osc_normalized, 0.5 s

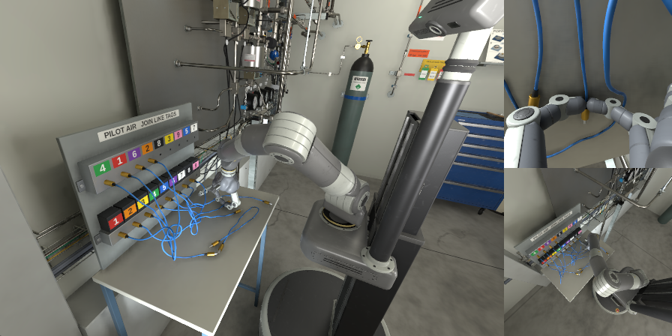R 538 25 740, 14 -6 -99, 98 -15 14, 0, tips 0 -15 158, 30 121 160, 0 8 159, -30 121 161. Camera 97 750 1353, 36 -82 -45, -90 -43 6

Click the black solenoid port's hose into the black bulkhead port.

[-0.002, -0.003, 0.146, 0.000, 0.000, 0.000, 1.00, 0.000, 0.017, -0.007, 0.000, -0.065, 0.056, 0.000, -0.020, -0.003, 0.000, -0.059, 0.047]
